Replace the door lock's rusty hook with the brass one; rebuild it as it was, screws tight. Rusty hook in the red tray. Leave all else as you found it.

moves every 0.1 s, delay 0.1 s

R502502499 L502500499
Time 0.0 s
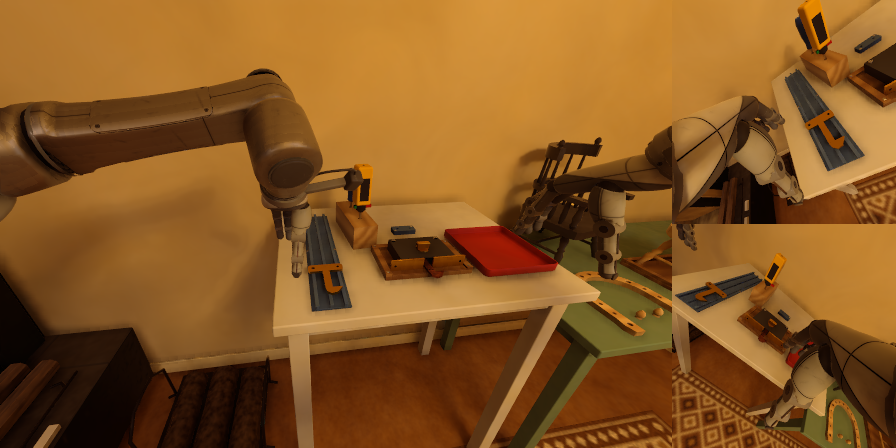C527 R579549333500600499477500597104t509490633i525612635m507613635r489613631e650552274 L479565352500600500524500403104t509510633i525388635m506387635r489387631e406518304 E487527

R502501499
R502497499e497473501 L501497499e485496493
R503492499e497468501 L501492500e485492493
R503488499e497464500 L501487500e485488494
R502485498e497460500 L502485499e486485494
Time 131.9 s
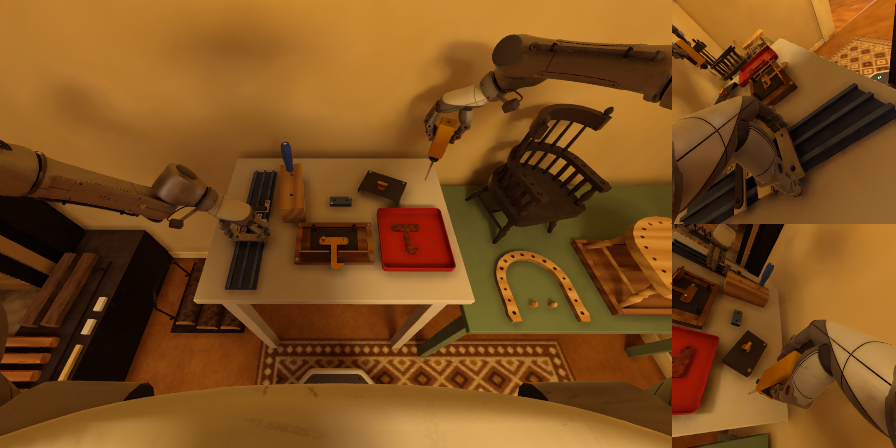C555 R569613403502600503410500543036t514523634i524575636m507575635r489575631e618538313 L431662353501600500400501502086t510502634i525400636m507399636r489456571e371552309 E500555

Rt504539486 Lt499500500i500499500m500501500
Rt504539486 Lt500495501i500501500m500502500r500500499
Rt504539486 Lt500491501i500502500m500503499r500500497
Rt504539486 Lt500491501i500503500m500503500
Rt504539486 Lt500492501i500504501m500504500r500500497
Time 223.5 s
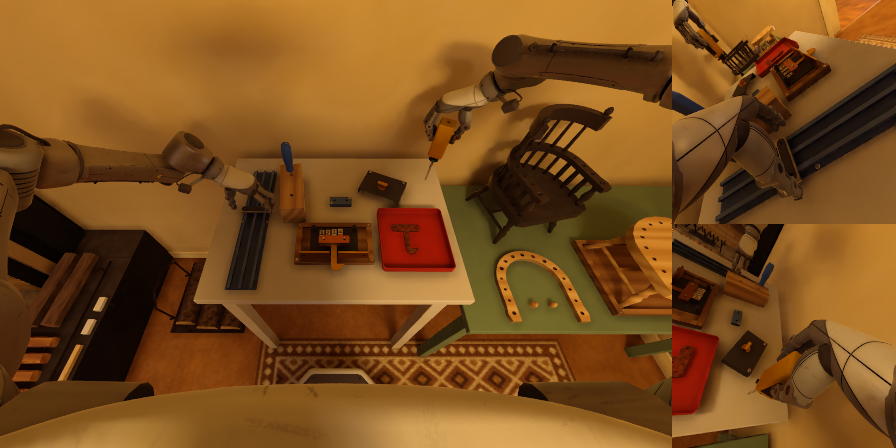C555 R569613402502600503410500543036t514523634i524575635m507575635r489575631e618537313 L431658377502600499400502501096t509506634i525393635m507393635r489457571e379563314 E500555

Rt506539486 L501511500
Rt506539486
Rt506539486
Rt506539486
Rt506539486
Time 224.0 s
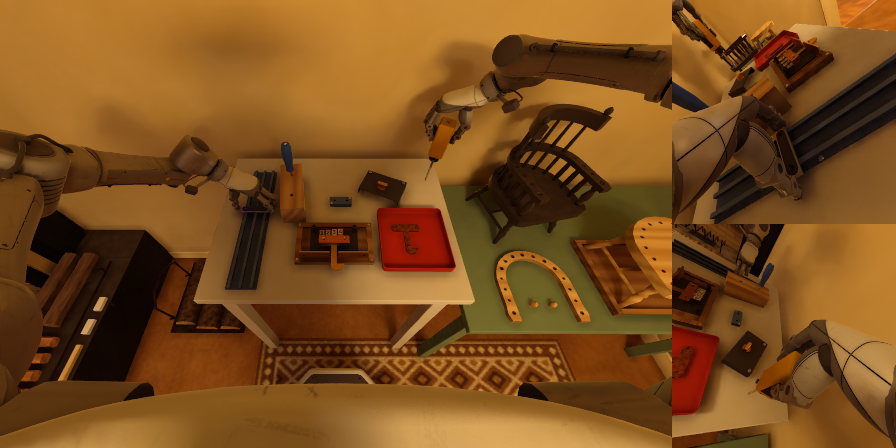C555 R569613403502600503410500543036t514523634i524575635m507575635r489575631e618537313 L431663379501600500400501501096t509506634i525393635m507393635r489457571e382567316 E500555

Rt506539486r501495499
Rt506539486
Rt506539486
Rt506539486
Rt506539486
Rt506539486 L501500499
Rt506539486
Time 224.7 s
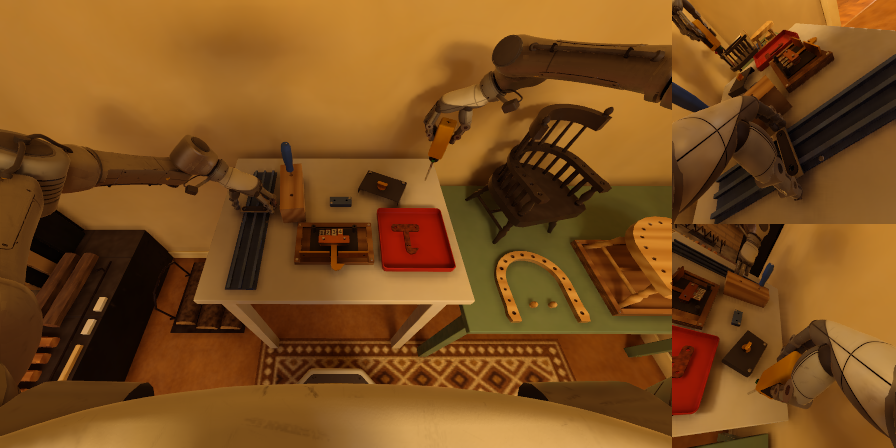C555 R569613402502600503410500543036t514523634i524575635m507575636r490575631e618537313 L432663379501600500400501501096t509506634i525393635m507393635r489457571e382567316 E500555

Rt506539486
Rt506539486
Rt506539486 L500501499t500498500i500503500m500502500
Rt506539486 L500502499t501495500i500505500m500505500
Rt506539486 L501503499i500505500
Rt506539486 Lt501496500i500505500m500505500
Rt506539486r500494498 Lt501495500i500505500m500505500
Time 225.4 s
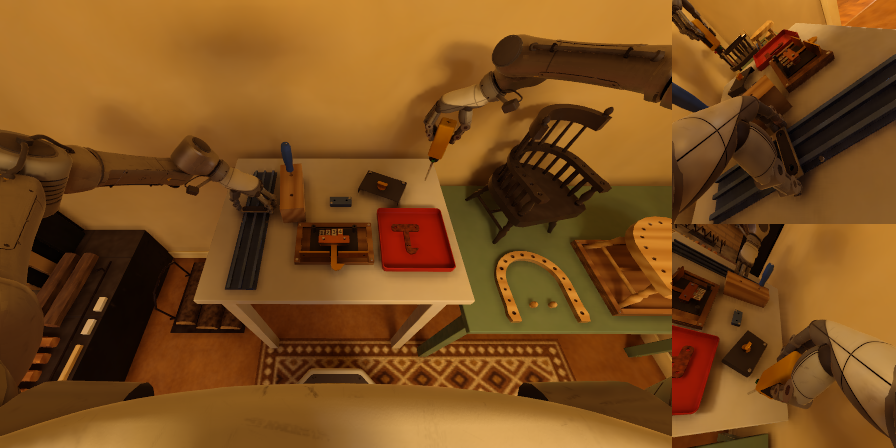C555 R569613402502600503410500543036t514523634i524575635m507575636r490575631e618537313 L432663379501600500400501501087t510501634i525399635m507398635r489457571e383567316 E500555

Rt506539486 L500500499t500501500i500501500m500505500
Rt506539486 Lt500497501i500501501m500501500
Rt506539486r500495499 Lt500491501i500503501m500502500r500500498
Rt506539486 Lt501487501i500505501r500500497
Rt506539486 Lt500490501i500505500m500503500r500500497
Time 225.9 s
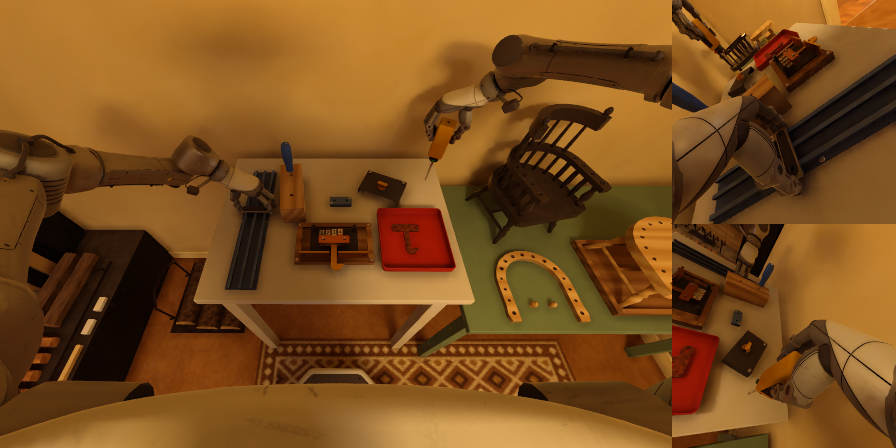C555 R569613402502600503410500543036t514523634i524575635m507575636r489575631e618537313 L432663380501600500400501501084t510500634i525400636m507399636r489457570e383567316 E500555

Rt506539486 Lt500491501m500504500r500500497
Rt506539486 Lt500492501r500500497
Rt506539486 Lt500491501r500500497
Rt506539486 Lt500491501r500500497
Rt506539486 L500498499t500491501r500499497
Rt506539486 L500492499t500491501r500499497
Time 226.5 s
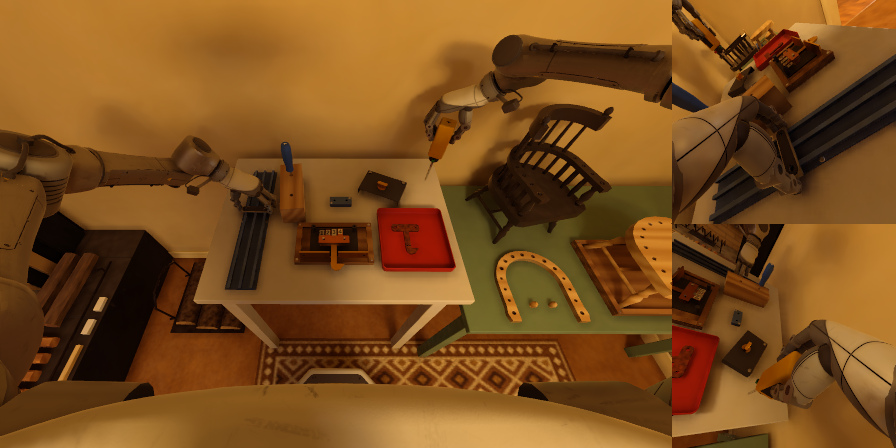C555 R569613402502600503410500543036t514523634i524575635m507575636r489575631e618537313 L432663380501600500400501501084t510500634i526400635m507399636r489456564e383567316 E500555

Rt506539486 L500486499t500491501r500499497
Rt506539486 L500484498t500491501r500499498
Rt506539486 L499486498t500491500
Rt506539486 Lt500491500r500498499
Rt506539486 L500498499t500491501
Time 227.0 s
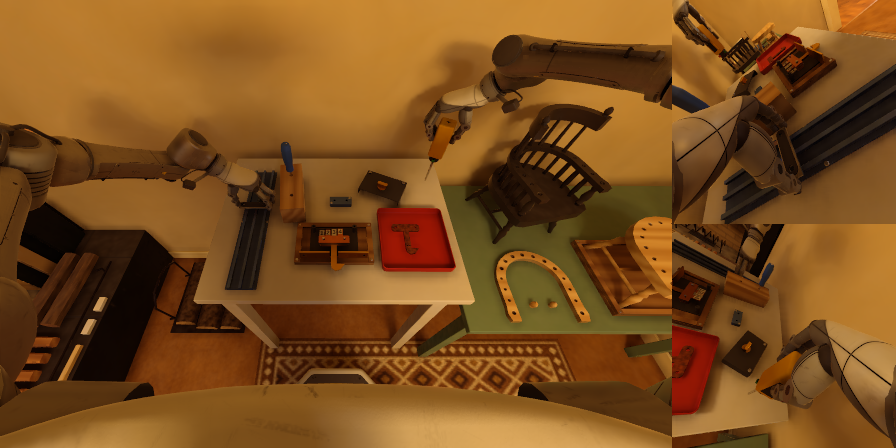C555 R569613402502600503410500543036t514523634i524575635m507575636r489575631e618537313 L432657379501600500400501501084t510500634i526400635m507399636r489455561e381562316 E500555

Rt506539486 Lt500491501
Rt506539486 Lt500491501
Rt506539486
Rt506539486
Rt506539486 L500500496
Rt506539486 L500499488
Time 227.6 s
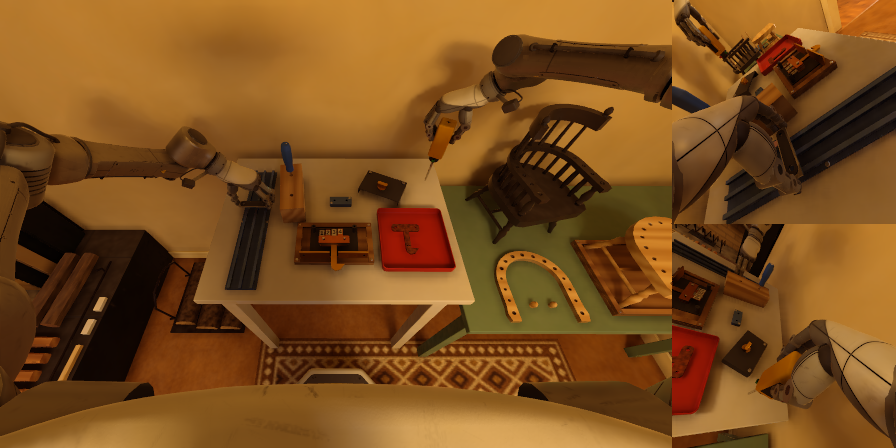C555 R569613402502600503410500543036t514523634i524575635m507575636r489575631e618537313 L432657379501600500400501501084t510500634i526400635m507399636r489453560e380562315 E500555

Rt506539486 L501497477
Rt506539486 L504495465
Rt506539486 L509495457500500499500
Rt506539486 L519494456500499499500
Rt506539486 L530494461
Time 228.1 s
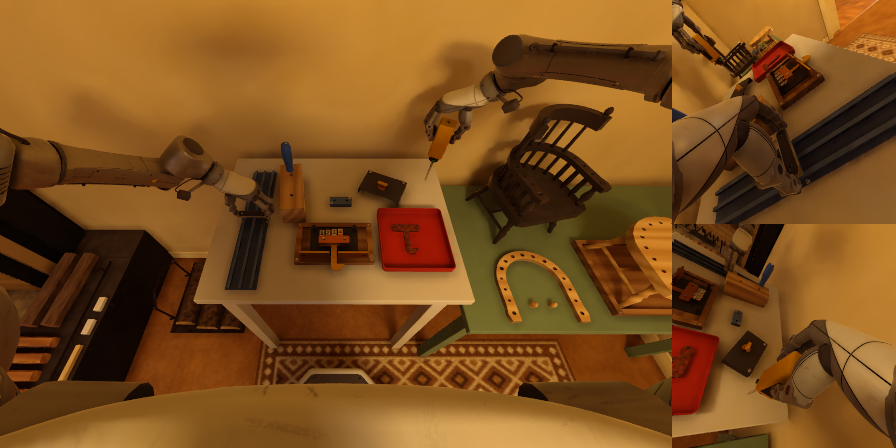C555 R569613402502600503410500543036t514523634i524575635m507575636r489575631e618537313 L435655364501600500400501501084t510500634i526400635m507399636r489453560e371556309 E500555

Rt506539486 L542495472
Rt506539486 L549497481
Rt506539486 L554497488
Rt506539486 L555497491501500500500
Rt506539486 L556496492
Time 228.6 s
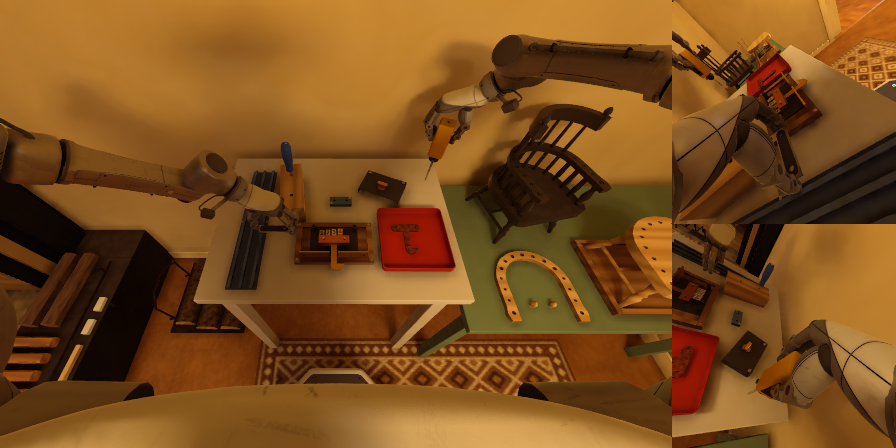C555 R569613403502600503410500543036t514523634i524575635m507575636r489575631e618538313 L458653353501600500400501500084t510500634i526400635m507399636r489453560e380552316 E500555

Rt506539486 L555496492
Rt507539486 L555496493
L552497493
L546498494
L536500495
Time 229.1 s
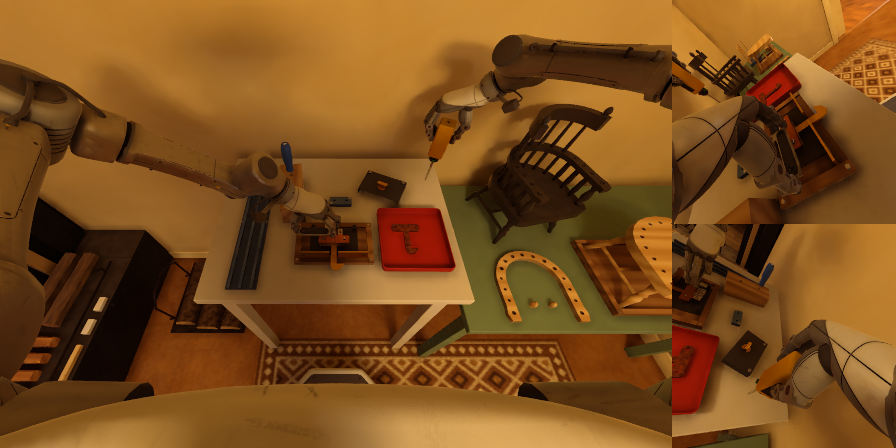C555 R569613403502600503410500543036t514523634i524575635m507575636r489575631e618537313 L486651350501600501400501500084t510500634i526400635m507399636r489453560e400549328 E500555

L522506496
L510512497
L502513498
L499510499
L499506499501500499500
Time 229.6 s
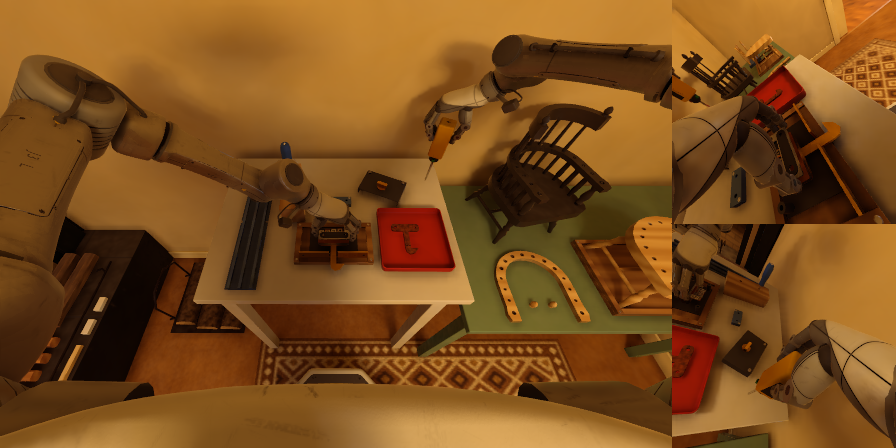C555 R568613402502600503410500543036t514523634i524575635m507575636r489575631e618537313 L495655349501600501400501500084t510500634i526400635m507399636r489453560e406553331 E500555

L499502499
hold
hold
hold
hold
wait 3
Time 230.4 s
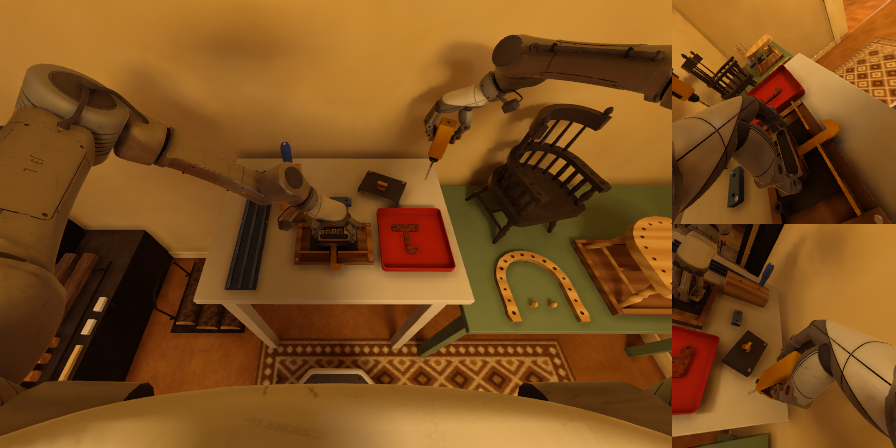C555 R569613402502600503410500543036t514523634i524575635m507575636r489575631e618537313 L495656349502600502400502500084t510500634i526400635m507399636r489453560e405554330 E500555

L498501499500499500500
L498503498
L498505498500499500500
L499507499
hold
L499502499
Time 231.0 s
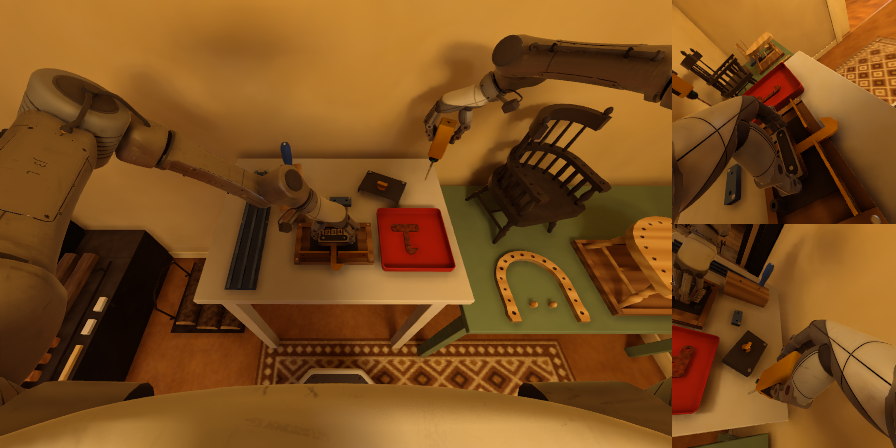C555 R569613403502600503410500543036t514523634i524575635m507575636r489575631e618537313 L495658349502600501400502499084t510500634i526400635m507399636r489453560e405556330 E500555

hold
hold
Lt500494501i499504501m500503500
L499499499t500498500i500501500m500501500
L499498499t500501500i500499500m500499500
L499496499
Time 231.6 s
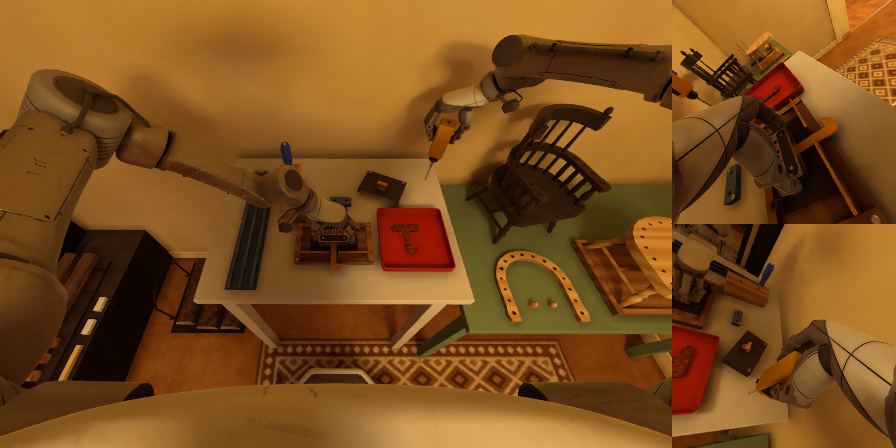C555 R569613403502600503410500543036t514523634i524575635m507575636r489575631e618537313 L495658349502600502400502499086t510501634i526399635m507399636r489453560e405555330 E500555

L499490499t500501500i500499500m500499500
L499484499i500499500m500499500
L499482499t499504500i500495500m500495500r500502503
L499484498i500494500m500494500r500503507
L499490498r500503507
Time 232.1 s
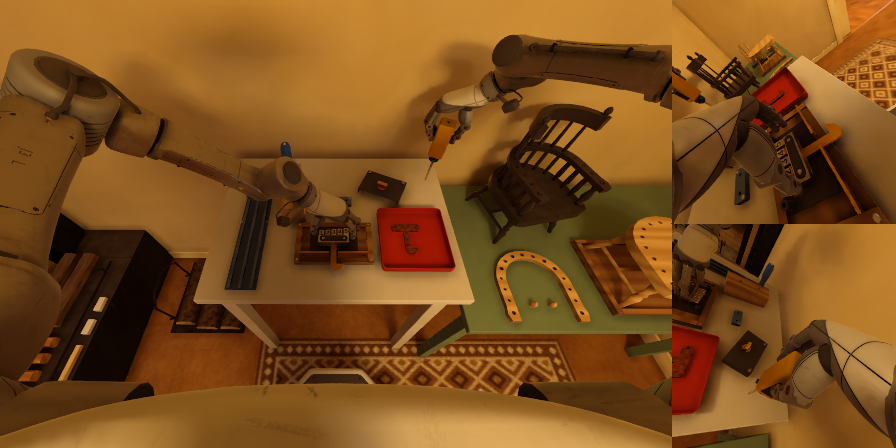C555 R569613403502600503410500543036t514523634i524575635m507575636r489575631e618537313 L495650349502600502400502499094t510505634i526394635m507394636r489455563e404548330 E500555

Lr500501506
Lr500500504
Lr500500503
hold
Lt500501500i499499500m499507499
Lt500502500i496498500m498531492
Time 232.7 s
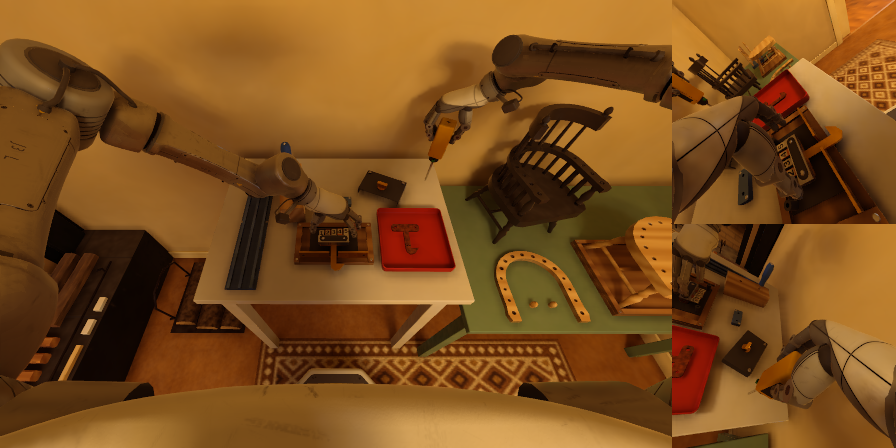C555 R569613403502600503410500543036t514523634i524575635m507575636r489575631e618538313 L495649349502600502400502499097t509505634i526392635m507392636r489457571e404547330 E500555

Lt500503499i493497499m499554470
Lt499503499i492497499m501549454r500500501
Lm502527459
Lm501508477
Lt500501500m500503491
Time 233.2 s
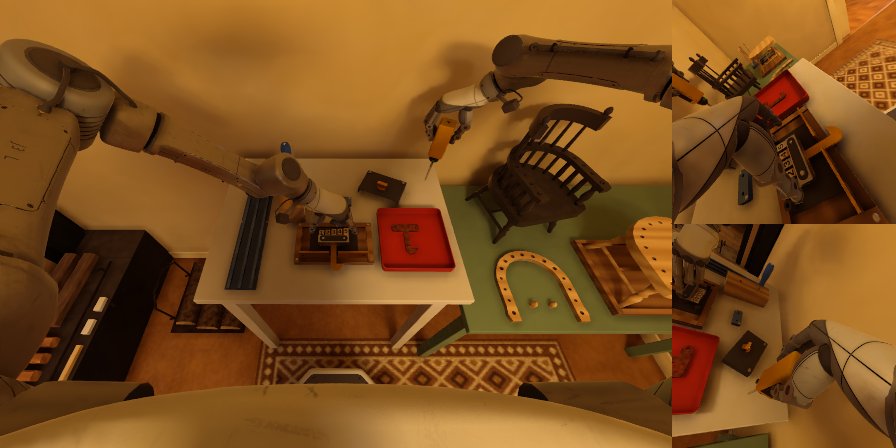C555 R569613403502600503410500543036t514523634i524575635m507575636r489575631e618537313 L495649349502600502400502499074t509509633i517388634m506452588r489457571e404547330 E500555

Lm500501494
L500501500t501496501i500502501
L503501504500497500500t501492501i500505501
L506501508500494500500t502490501i500508501
L510501513500490500500t502489500i500509500
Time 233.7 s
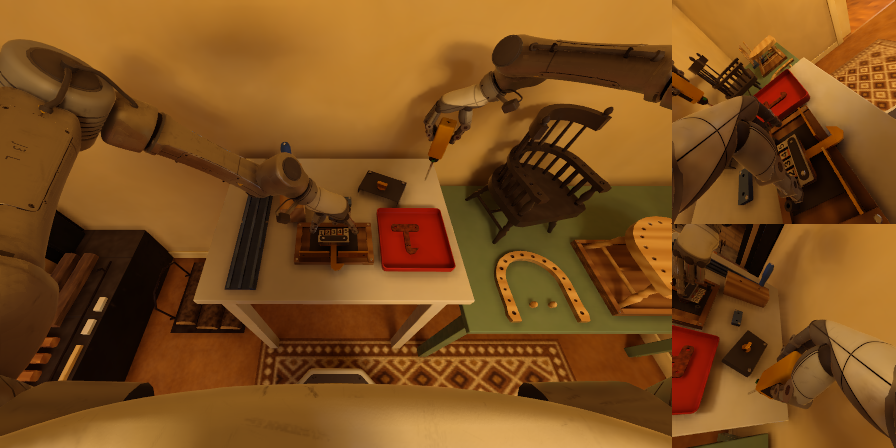C555 R569613403502600503410500543036t514523634i524575635m507575636r489575631e618537313 L495649350502600501400502497068t509506634i516390635m506453580r489457572e405548331 E500555

L513501516500488500500t502491500i500510500
L514500518500487500500t502491497i500510499
L514501518500487500500t502491493i500510495
L513501518501487500500t503490491i500510492
L513501518501487500500t503490491i500510490
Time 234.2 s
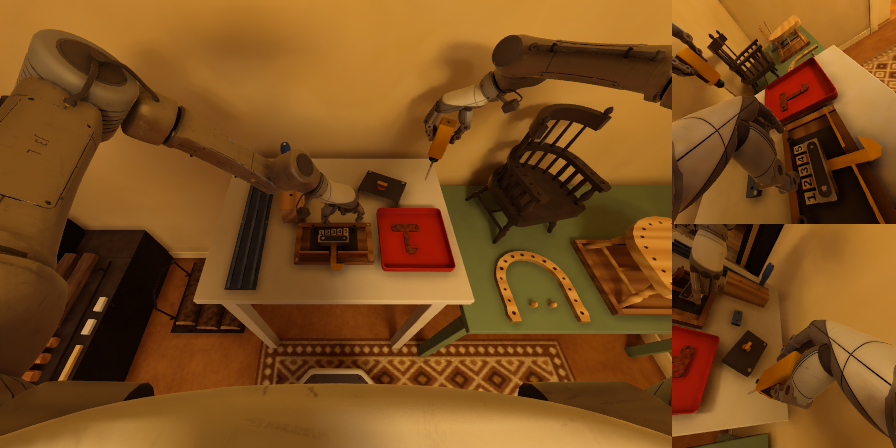C555 R568613403502600503410500543036t514523634i524575635m507575636r489575631e618537313 L503650360501600501403501475040t513488630i517409632m506453580r489457572e416545334 E500555

L514501518501487500500t502490494i500510493
L514500518501487500500t502491497i501510496
L514500518500487500500i501510499
L514501518500486500500i501505500
L514501518501486500500t500498500i500505500
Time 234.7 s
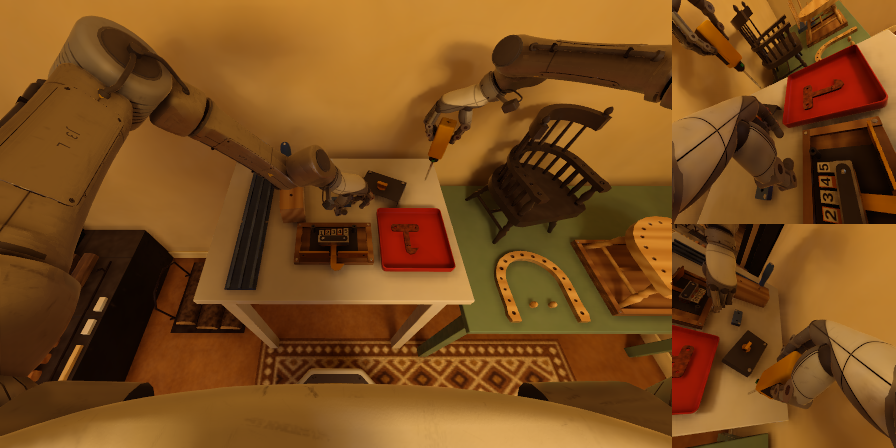C555 R568613402502600503410500543036t514523634i524575635m507575636r489575631e618537313 L510650370501600500412501453020t515475622i517425624m506453580r489457572e428543336 E500555

L513501517501487500500t500497500i500503500
L513500517501487500500
L513501518500487500500t500499500
L514501518500487500500t500496499i501505498m500500499r500500498
L514501518501487500500t500498500i500501500m500500501r500500499
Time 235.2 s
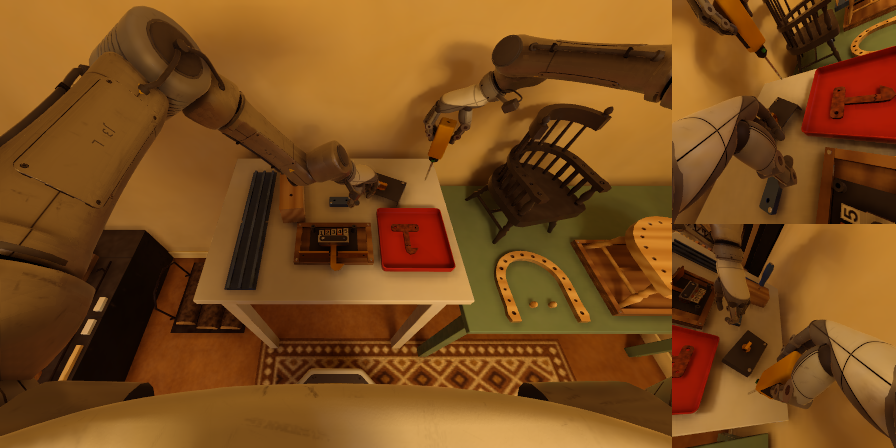C555 R568613402502600503410500543036t514523634i524575635m507575636r489575631e618537313 L517650379500600500424501435015t516472622i518428624m506453580r489457572e439541336 E500555

L514501518501487500500t500497499i500503499m500499500
L514500518501487500500t500500501i500498501m500499501r500500501
L514500517500487500500
L514500518500487500500e534498493
L513501518501487501500e534501492
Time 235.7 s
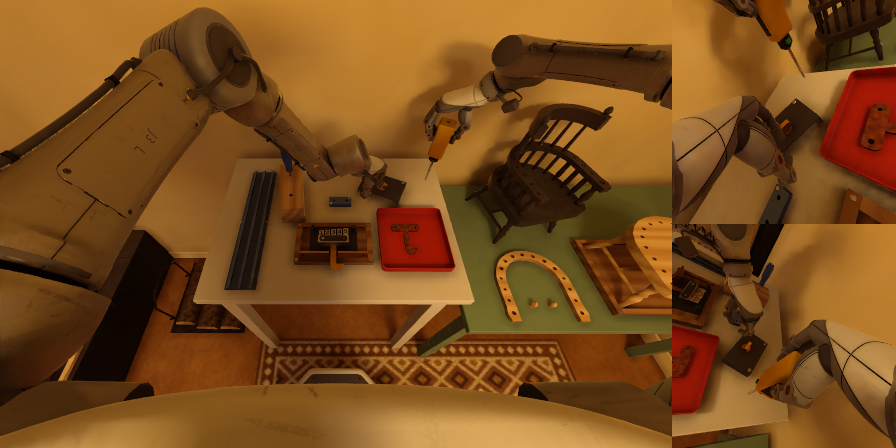C555 R568613402502600503410500543036t514523634i524575635m507575636r489575631e617537313 L525651390501600499443500417013t516470623i518429624m506453580r489457571e459540334 E500555

L513502517501487501500e535502490
L514501517501487500500e539502487
L513502517501487500500e536507487
L509510512501490500500e524517491
L504519505501495501500e512524495
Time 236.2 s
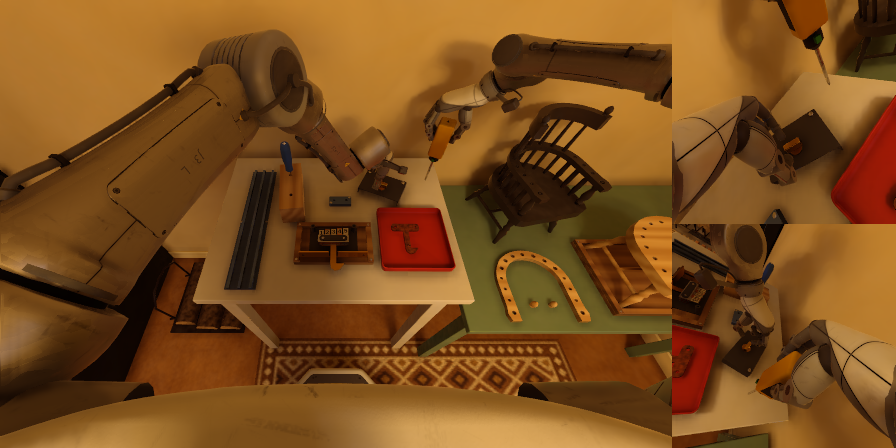C555 R568613402502600503410500543036t514523634i524575635m507575636r489575631e617537313 L533652400500600499464499407014t516470623i518428624m506453580r489457571e474545329 E500555

L500522500501498501500e504525498
L498517499
L499508498
L499503497
hold
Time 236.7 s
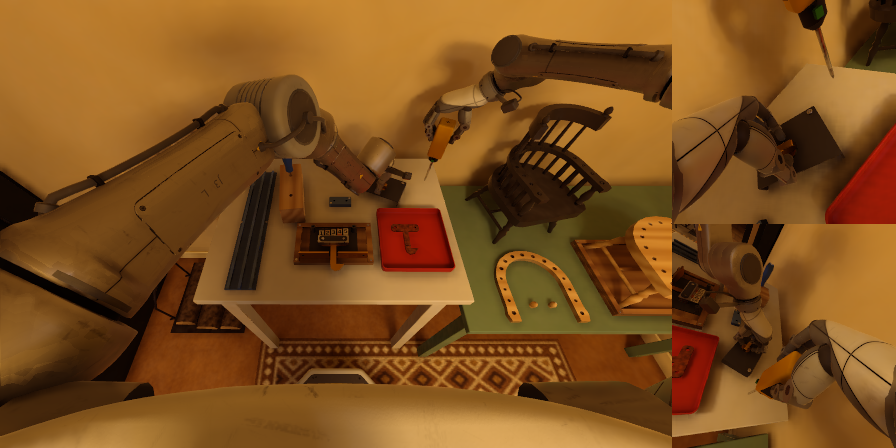C555 R568613402502600503410500543036t514523634i524575635m507575636r489575631e617537313 L534659401500600500467499406014t516470623i518428624m506453580r489457571e475554328 E500555

hold
hold
hold
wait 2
L497500496
hold
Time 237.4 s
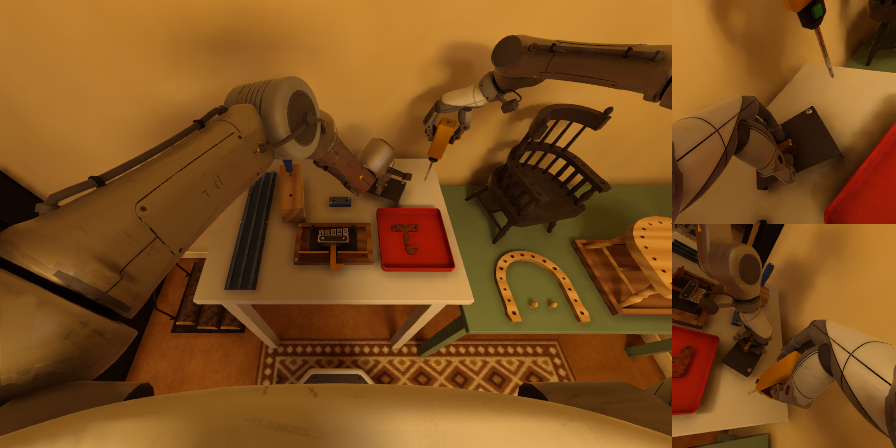C555 R568613402502600503410500543036t514523634i524575635m507575636r489575631e617537313 L534659401499600500467500406014t516470623i518428624m506453580r489457571e474554329 E500555

hold
hold
Lt501495500i500504500
Lt501494500i500505500
Lt501494500i500505500
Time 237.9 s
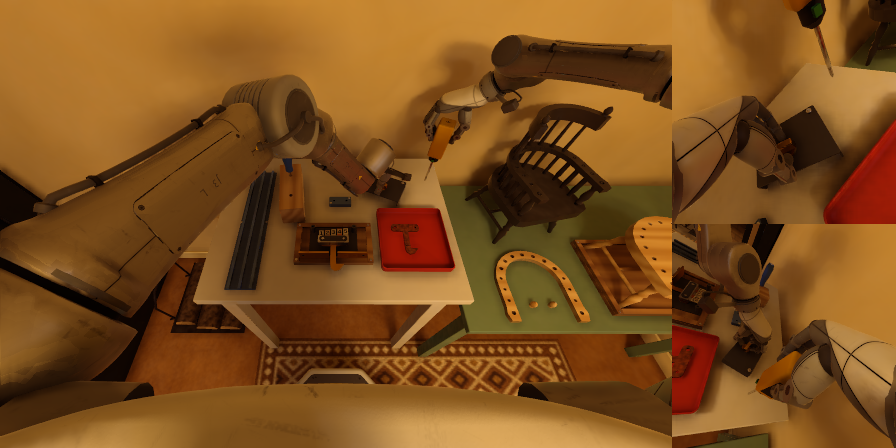C555 R568613402502600503410500543036t514523634i524575635m507575636r489575631e617537313 L533659401499600500467500406009t517467623i518431624m506453580r489457571e474554329 E500555

Lt501494500i500505500
Lt501494500i501505500
Lt501494500i501506500
Lt500497499i500501499
Lt501490496i501510495m500500499r500500499
L498500498t502480491i503519489m500500496r500500497
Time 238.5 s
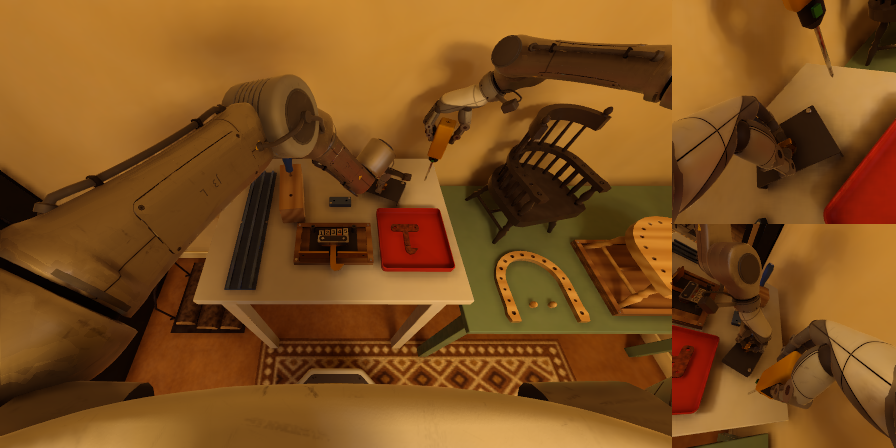C555 R568613402502600503410500543036t514523634i524575635m507575636r489575631e617537313 L533659401500600500467500406000t518461623i519435624m507453580r489457571e474554329 E500555

Lt503473486i505525484
Lt503474487m500500497r500500497
Lt503474487i500525484m500500497r500500497
L498496497t503474487m500500497r500500497
L498491497t503474486m500500497r500500497
